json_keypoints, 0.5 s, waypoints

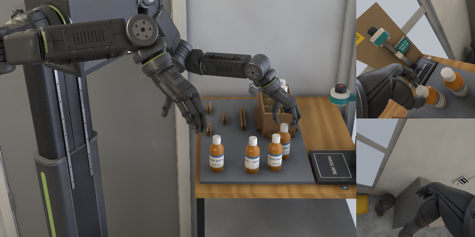R 524 -216 469, 0 0 -100, 100 0 0, 81, tips 13 -10 103, 18 89 104, 3 90 105, -11 90 102, -24 88 86. L 485 403 146, 2 0 -100, -98 -22 -2, 34, tips 12 -16 104, 20 -63 105, 6 -62 105, -8 -34 55, -18 -33 50. Base. Camera 1107 -1042 1044, -51 70 -49, 82 57 -3
{"right": {"points": [524.2, -216.0, 589.2, 473.5, -215.6, 469.4, 574.1, -215.7, 469.0], "thumb": [12.5, -10.3, 103.3], "index": [17.8, 89.0, 104.3], "middle": [3.3, 89.6, 105.3], "ring": [-10.5, 89.9, 102.2], "little": [-23.7, 87.8, 85.8]}, "left": {"points": [482.7, 402.5, 265.5, 459.0, 397.3, 145.0, 511.7, 408.9, 146.2], "thumb": [12.5, -16.0, 104.2], "index": [20.1, -62.8, 105.5], "middle": [5.8, -62.3, 104.8], "ring": [-8.4, -33.6, 55.3], "little": [-18.0, -32.6, 49.8]}, "base": [0.0, 0.0, 0.000]}

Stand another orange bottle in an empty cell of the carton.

{"right": {"points": [524.1, -215.4, 589.3, 473.5, -215.1, 469.4, 574.1, -215.2, 469.1]}, "left": {"points": [482.6, 402.6, 248.2, 466.7, 399.0, 127.8, 503.5, 407.4, 128.6], "thumb": [12.6, -22.2, 104.8], "index": [20.0, -52.5, 105.4], "middle": [5.1, -53.0, 105.4], "ring": [-8.4, -33.6, 56.3], "little": [-17.5, -32.7, 48.9]}}
